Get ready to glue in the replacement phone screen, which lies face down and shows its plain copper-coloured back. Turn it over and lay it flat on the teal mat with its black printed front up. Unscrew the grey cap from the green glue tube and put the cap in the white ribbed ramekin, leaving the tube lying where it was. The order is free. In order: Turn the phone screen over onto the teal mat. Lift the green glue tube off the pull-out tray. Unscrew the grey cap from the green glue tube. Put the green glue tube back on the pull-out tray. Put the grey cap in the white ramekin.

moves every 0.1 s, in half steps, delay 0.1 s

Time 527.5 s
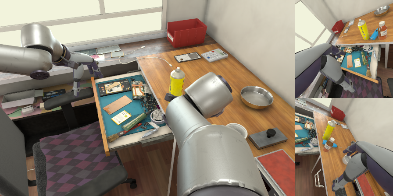C543 R542628356500600499547501588106t516488636i528615637m506616638r482616634 L449623402500600500452500412106t517512636i528385637m505384638r482384634

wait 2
Lr501510502
Lr504541499
Lr506569479
Lr505568459
Lr503541463
hold
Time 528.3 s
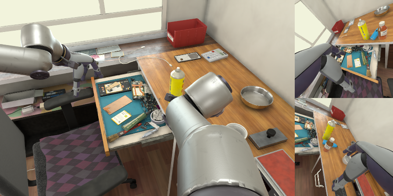C543 R542628356500600499547501588106t516488636i528615637m505616638r482616634 L449623402500600500453500412106t517512636i528385637m505384638r489460607

Lr500505490
Lr500503492
hold
Rr501490502
Rr504459498
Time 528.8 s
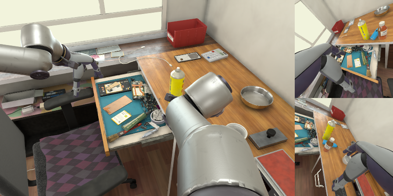C543 R542628356500600499547501588106t516488636i528615637m506616638r482616634 L449623402500600500453500412106t516512636i528385637m506384638r489469590

Rr506431479
Rr505432459
Rr503459464
Rr501483474
Rr500495488
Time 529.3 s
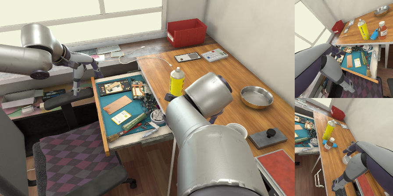C543 R542628356500600499547501588106t516488636i528615637m505616638r489534598 L449623402500600500453500412106t516512636i528385637m506384638r489469589

Rr500497493
L506516518496492502500t500496501i500502500m500502500r500501499
L512540545490478505500t500483504i499508503m500509501r500501496
Rr500500499 L517560567488468509500t500496501i500504501m500505500r500500499
L519568575486464510500t500492501i500504501m500503500
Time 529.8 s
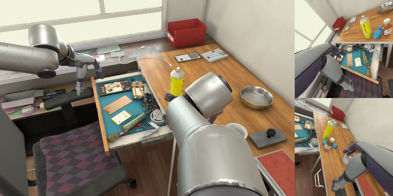C543 R542628356500600499547501588106t516488636i528615637m505616638r489530589 L450627406498600496460495409103t517507637i528388638m505387638r489470587

L521574579489460510500t500485501i500508501m500506500r500501497
L520576581492458509500t500500499i500501499m500503500r500500501
L518578584495456508500t500503499i500500499m500504500
L518576584499454506500t500507498i500499498
L518578584503452507500t500500499i500503500m500504500
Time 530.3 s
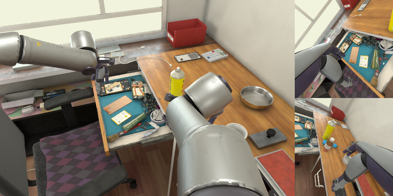C543 R542628356500600499547501588106t516488636i528615637m505616638r489531588 L455649430494598482502482402090t516500638i528393638m506395638r489470587

L517576582508452505500i500504500m500504500
L517578582512450503500t500496500i500505500m500504500
L517578579517450503500t500496500m500504500
L516580569519452500500t500496500i500504500m500505500
L512580557522456499500t500496500i500504500m500505500
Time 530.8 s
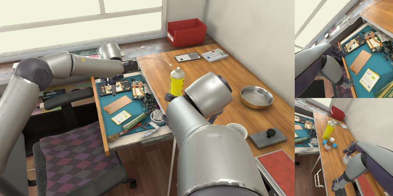C543 R542628356500600499547501588106t516488636i528615637m505616638r489531588 L460670452498599489546491412080t517496637i527400638m505400638r489469588

L507578542517464499500t500496500i500504500m500505500
L506570525512478500500t500496500i500504500
L501548513509488501500t500495500m500503499
L501522506t501484499i499508500m500509498r500501496
Lt500499500i500502500m500500499r500500501
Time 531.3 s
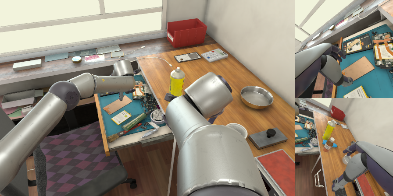C543 R542628356500600499547501588106t516488636i528615637m505616638r489531588 L462687460500600499566500425069t517491637i527405638m505406638r489469588

Lt500504500m500498501r500500501
Lm500495501
hold
L499522502t500501500
L500558507
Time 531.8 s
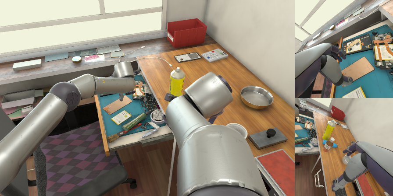C543 R542628356500600499547501588106t516488636i528615637m506616638r489531588 L462688460500600500566500425068t517491637i526407638m506406638r489470588

L500574507
L502562504
L501542503
L499532502
L500518500
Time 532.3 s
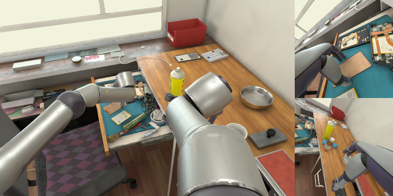C543 R542628356500600499547501588106t516488636i528615637m505616638r489531588 L462703461500600500566500425068t517491637i526407638m506406638r489470588

L501510498
hold
hold
hold
Lt501499500
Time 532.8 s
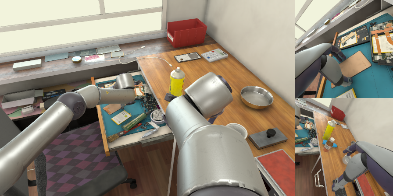C543 R542628356500600499547501588106t516488636i528615637m505616638r489531588 L462704462500600500566500425068t516491637i526407638m506406638r489470588

hold
Lt501496500i500503500m500503500
Lt500491500i499508500m500509500
Lt500487500i499511500m500512500
Li500502500m500512500
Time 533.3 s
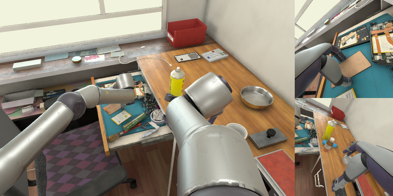C543 R542628356500600499547501588106t516488636i528615637m505616638r489531588 L462704462500600500566500425066t516491637i526410638m506407638r489470588

Lt501488500i500497500m500505500
Lt501496500m500505500
Lt501500500i500502500m500501500
Lt501491499i499509499m500505499r500500498
Lt502482497i499513498m500509497r500502495
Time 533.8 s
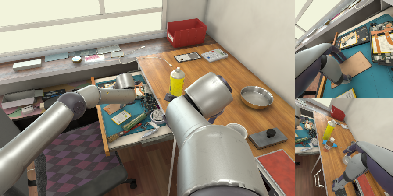C543 R542628356500600499547501588106t516488636i528615637m505616638r489531588 L462704462500600500566500425053t516484637i526413638m505415638r489470588

Lt502477496i499512498m500512497
Lr500501495
Lt502478496r500501495
Lr500501495
Lr500501495
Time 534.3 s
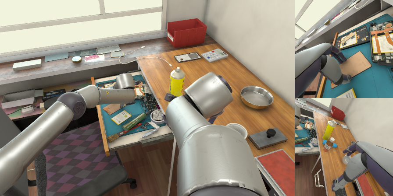C543 R542628356500600499547501588106t516488636i528615637m506616638r489531588 L462704462500600500566500425051t516483637i525417638m505415638r489471581

Lr500501495
R498500499501502503500t500503501i500497501m500497500 L499508497r500501495
R491502499499512513500t500506502r500500499 L499502497r500500495
R485502498500522523500t500518504i499491502m500491501r500499495 L499494497
R480502497499526528500t500503500i500497500m500496500r500500501 L501484498
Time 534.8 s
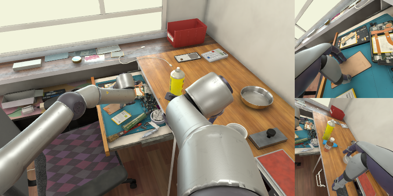C543 R541628356493600499552504585104t517492637i528612638m506613638r489531588 L462704461500600500566500425051t516483637i525417638m506415638r489473572

R478502493498528529500t500505501i500498500m500496500r500499500 L501470498
R474502496498528534500t500517501i500492501m500490500r500499498 L503448492497502501500
R473502495497528536500t500500499i500498500m500496500r500501501 L506426483496506502500
R469502493497526536500i500499499m500496500r500501502 L511418467492512505500
R468502492496526537500t500491498i500499499m500497500 L515420450487518506500
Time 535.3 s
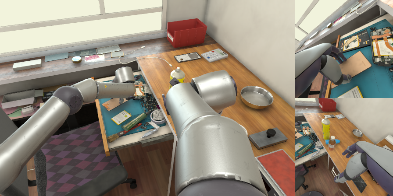C543 R533629355466594503567522570079t517508639i527603639m506602638r489530585 L463693459499600499564500423051t516483637i525417638m506415638r489472572

R465502492495526539500t500499499i500499499 L516422432484522507500
R464502494493526538500t500506500i500495500m500496500 L515424422484526507500
R465502492493524538500t500503500m500495500 L515426415486530508500
R466502493493524538500t500505500i499493500 L513430414487532506500
R465500492492524540500i500497500m500495500 L512428413489532503500
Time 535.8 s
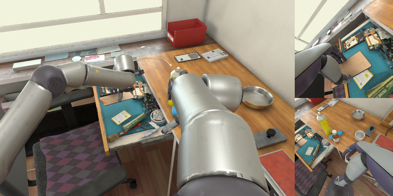C543 R522628353437577511570550551080t517503637i527601638m505598638r489530588 L466672440491599488546493411051t516483637i525417638m505415638r489472571

R464498494492522540500t500506500i499495500m500495500 L510428412490534501500
R466498493492522540500t500509500m500495500 L509428409493534500500
R468498494489522540500t500510500i499493500m500494500 L509428409494534499500
R468498494489522540500t500508500i499491500m500494500 L509430409496534495500
R470498495490522539500t500508499i500495499m500493498r500500498 L507432410499534494500
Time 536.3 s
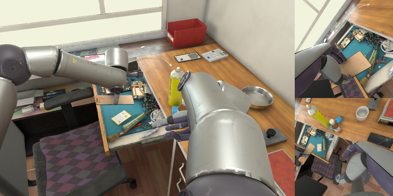C543 R511627352415547524552580529060t517514637i526592638m506589638r489530588 L469650413486598486513487402051t516483637i525417638m506415638r489472571

R471496494487520539500t501522496i499488498m500485496r500499495 L508430408500536493500
R473496495487520539500t500501500i500497500m500495500r500500501 L509432406501536491500
R473494497487518536500t500501500i500496500m500497501 L507434405502534489500
R474494500487516536500t499498502i500497501m500499502r500501503 L503434405505534489500
R475496503489514533500t500502500 L502438409506532487500
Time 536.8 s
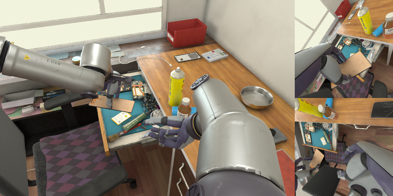C543 R503624351409518537524597511041t517523636i525583638m505579637r489530588 L471632388490599493479491403051t516483637i525417638m505415638r489472571

R473496502489514529500t500503500i500496500m500495500 L501440411506532487500
R474496505490512524500t500505500i499495500m500495500 L499448419505528489500
R475496506492508521500t500504500i499495500 L497458430503524488500
R487498506495504511500i500495500 L498476461501514491500
Rt500509498i500495499m500495498r500499497
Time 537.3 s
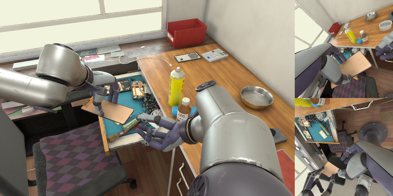C543 R496622353411500547500600500028t517529637i525575638m506573638r489531588 L470618367500600500454500411051t516483637i525417638m505415638r489472571

R500500500t501517495i499491497m500491496r500498495
R498500499500500500500t500501500i500498500m500499500r500500501
R500500500t500493502i500502501m500505502
Rt499490503r500501503
R487498506
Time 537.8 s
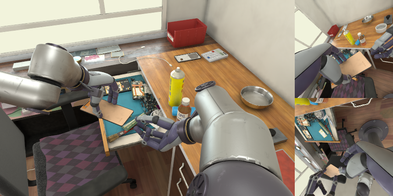C543 R496622353412500547500600500018t517535636i524570637m506570637r489530587 L470618366500600500453500411051t516483637i525417638m506415638r489472571

R463496517i500501500
R452496524
R452496524t500502500m500499500
R458498521t500504500i500499500
R468500518t501511497i500495499m500495498r500499497
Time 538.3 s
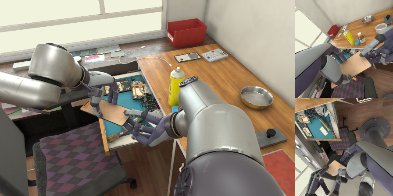C543 R486621358412500547500600500026t516531637i524573638m506573638r489530588 L471618367500600500454500411051t516483637i525417638m505415638r489472571

R479500511t500503499i500499500m500498499r500501500
Rt500498500i500499500m500499500r500500501
Rm500501501
Rt500499501i500498500m500499501
Rt500503501i500496501m500496501
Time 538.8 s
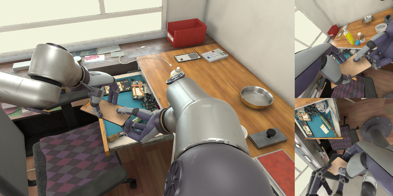C543 R482621360412500547500600500020t517534636i524570637m506570637r489531588 L471618367500600500454500411051t516483637i525417638m506415638r489472571

Ri500496500m500495500
Rt500505500i500495500m500495500
Rt500505500i499494500m500494500
Rt500505500m500495500
Rt500505500i500495500m500495500
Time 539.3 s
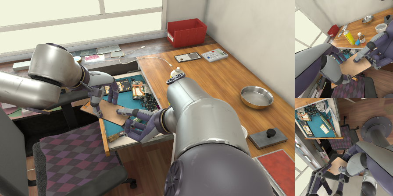C543 R482621360412500547500600500006t517540637i523563638m506563638r489530589 L471618367500600500454500411051t516483637i525417638m506415638r489472571

Rt500505500i499494500m500495500
Rt500505500i500498500m500499500
Rt500505498i500497498m500497498r500500499
Rt501514494i499493496m500493495r500499496
Rt502521490i499488494m500489493r500498495
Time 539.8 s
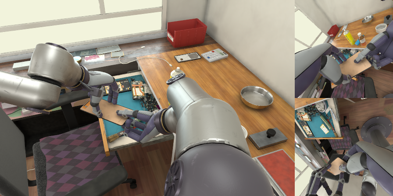C543 R482621360412500547500600500000t517544637i523560638m506560638r489530588 L471618367500600500454500411050t516483637i525417638m506415638r489472571

Rt502521491i499488495m500489494r500499495
Rt502521491r500499495 L500500500m500511497r500500499
Rr500499495 Lt502485498i500505500m500507498r500499504
Rr500499495 Lt501497499i500497500m500499499r500499510
Rr500499495 Lt501504500i501493500m500494500r500499513
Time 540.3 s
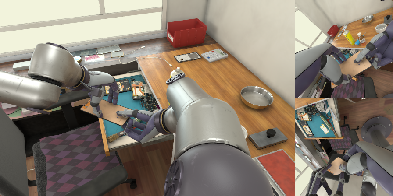C543 R482621360412500547500600500000t517546636i523559637m506559637r489528580 L471618366500600500453500411051t516483637i525417638m506415638r489472573

Rr500499495 Lt500506500i501492500m500494500r500498512
Ri499488495r500499495 Lt500507500r500498508
Lt500505500i500498500r500498504
Rr500500496
Lt501500500
Lt500499500
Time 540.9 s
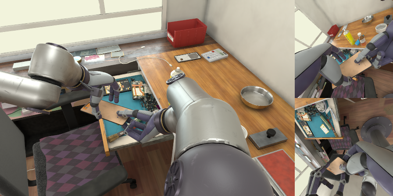C543 R482621360412500547500600500000t517545636i523559637m506558637r489527572 L471618366500600500454500411064t516490637i526409638m505409638r489469588

L500498500t500498500
L500492500
L501482498
L500470500
R500500500504500498500 L500464500t500497500i500503500m500503500
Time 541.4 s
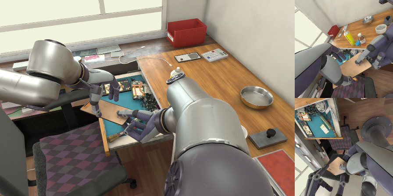C543 R482621360412500547500600500000t517545636i523559637m505558637r489527571 L471615366500600500454500411063t517488637i526409638m506409638r489469588

R500500500520500491500 L500462500t500491500i499509500m500509500
R500500500538500481500 L500466500t500488500i499512500m500512500
R500500500552500473500 L497482501498500499500t500489500i499512500m500512500
R500498500561500467500 L496494502498500496500t500490500i499511500m500511500
R501500498558500468500 L496498502499500494500t500492500i500505500m500505500
